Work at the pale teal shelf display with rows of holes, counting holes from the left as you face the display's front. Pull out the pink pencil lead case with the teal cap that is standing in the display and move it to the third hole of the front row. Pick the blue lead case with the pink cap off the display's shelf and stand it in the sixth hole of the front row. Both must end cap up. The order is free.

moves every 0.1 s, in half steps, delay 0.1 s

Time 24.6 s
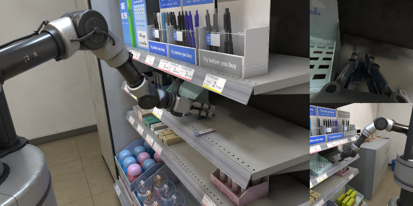C519 R540599496585541534537500407018e452512430

hold
R493500495
R480496490
R460496481
R441496469
R426500459
R416500455
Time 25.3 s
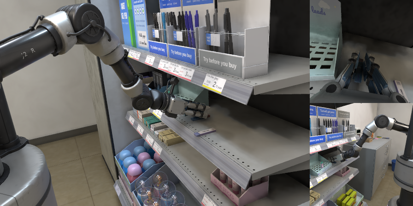C519 R531598491585541535538500407018e448504430

R415500455
R420500457
R433500462
R452502473
R472502483
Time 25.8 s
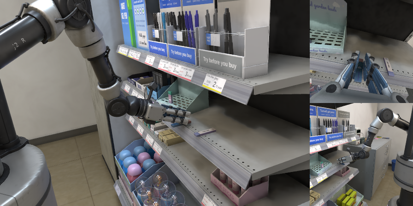C519 R513598481585540535538501407018e441496431

R488502493
hold
hold
hold
R502502501498500506500
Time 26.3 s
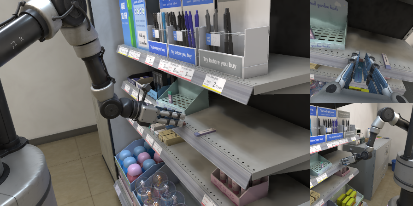C519 R510598479585540534538500407018e441496431

R504506501496500511500
R506506502494500515500
R504510501491500518500
R504512500490500520500
R506510500492500521500
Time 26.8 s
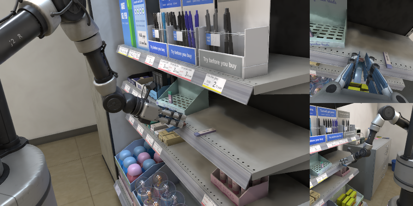C519 R511600480579552532537500407019e441492429

R508510501493500519500
R507510503494500517500
R507510503494500515500
R507510503496500511500
hold
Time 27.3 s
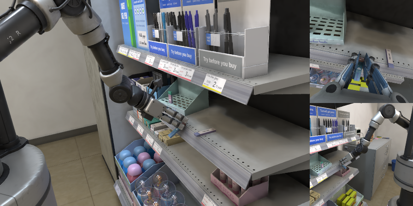C519 R512601480571564529537500407019e443490426

R506510502499500504500
hold
R504506501499500502506
R496494499500500500500
R489478500501500496500
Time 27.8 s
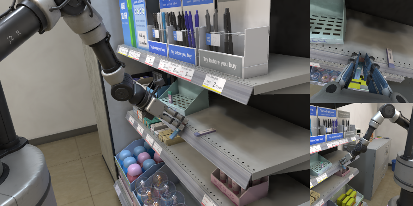C519 R512602480570566528537500407019e443490426

R487454512505496487500
R492438527510492478500
R500430539513488471500
R503430544514488469500
R506434547515486467500
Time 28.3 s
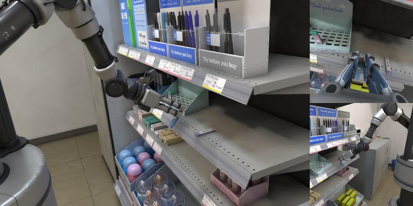C519 R510587487578550538544500410019e439485426

R509444549513486466500
R516460553511484466500
R521472557508484467500
R524486556506482468500
R524490554504482467500
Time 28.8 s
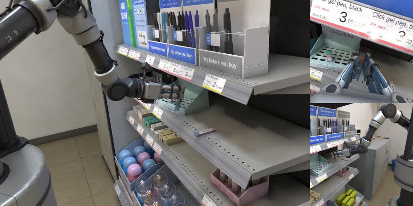C519 R514578500582524552554494416019e440492430

R521498546502486473500
R517504541502490479500
R513510533
R509514527500496496500
R504510517
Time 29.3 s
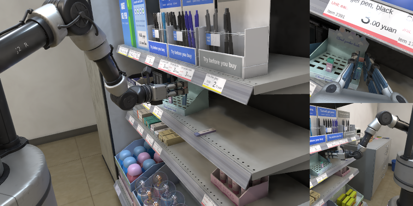C519 R518579510580511558559487421019e443503433

R500506506
hold
hold
hold
R502506501
R503510503501500503500
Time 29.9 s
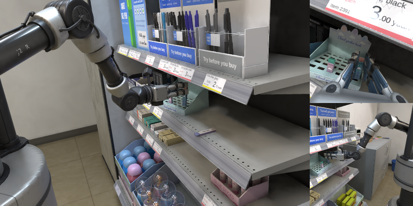C519 R518580510580511559560487421019e443504434

R505512504
R503508503
R501506503
R500504504
R500502506
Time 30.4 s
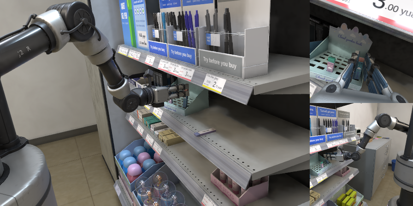C519 R519582511580511559560488421019e444506434

R500502504501500498500
R496506499507500494500
R491510490514502490500
R487516482525504486500
R488518480531504482500
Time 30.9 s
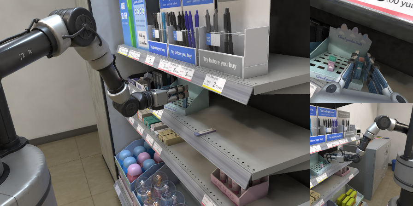C519 R517583510581502558558491419019e444512436

R488524480532502478500
R489524483531500480500
R492522488520500486500
R496514494
hold
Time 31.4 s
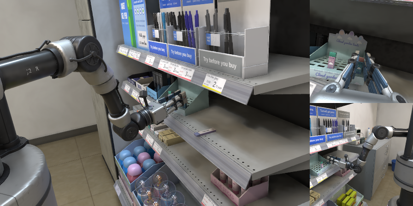C519 R515589507580480556557500418019e445528438

R500500500500500500500
hold
hold
R500502500500500500517
hold
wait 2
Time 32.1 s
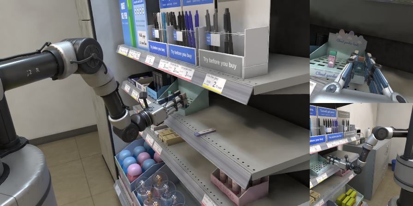C519 R515589507580480556557500418031e445529438

hold
hold
R494498493499500502504
R479496483499498504500
R466492470495496507533
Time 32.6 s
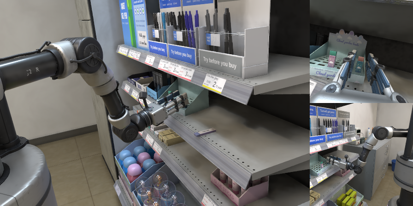C519 R514589505580481556557500418040e444527438

R463490458491496512500
R468484445487498518500
R471478435481500527500
R477476431478500530500
R479478432478500530500
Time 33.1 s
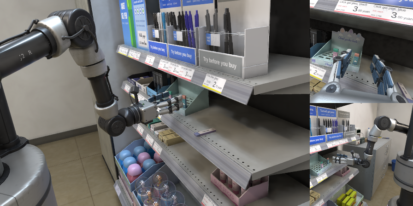C519 R506584492581502559559500419070e442504434

R484484442481500527500
R487488456486502520500
R493492474491502512500
R496496488
R501498496499500502500
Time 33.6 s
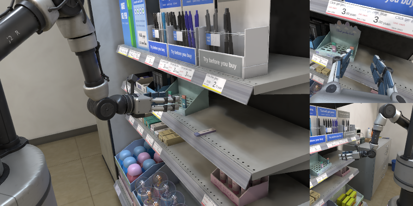C519 R503582482579520558559500419070e441489427

hold
R500500500
hold
hold
hold
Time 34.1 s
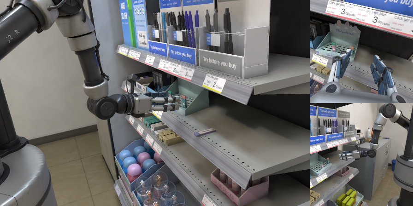C519 R503582482579520558559500419070e441489427

hold
hold
hold
hold
hold
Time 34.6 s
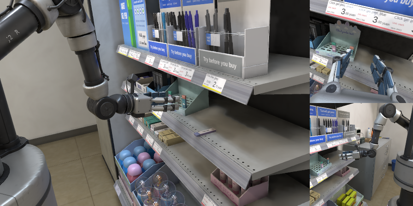C519 R503582482579520558559500419070e441489427

hold
hold
hold
hold
hold
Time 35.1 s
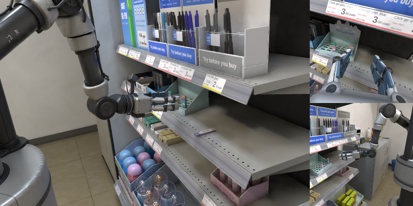C519 R503582482579520558559500419070e441489427

done
